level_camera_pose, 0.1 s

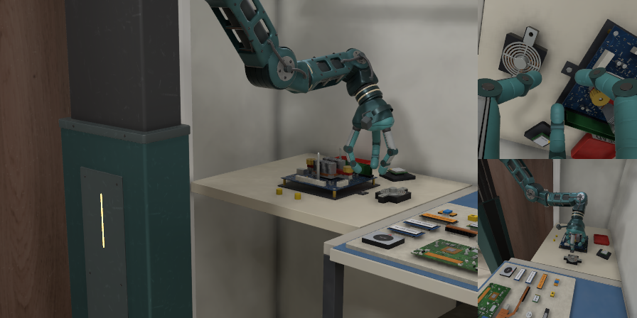R 311 426 1741, 0 100 0, -65 0 76, 48, tips 0 -30 152, 29 17 153, -29 17 152. Base. Camera 496, 0 23 97, 100 1 0
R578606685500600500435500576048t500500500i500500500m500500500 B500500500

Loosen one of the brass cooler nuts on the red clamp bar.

R571603690500600500438499579034t500505500i496497500m509495500
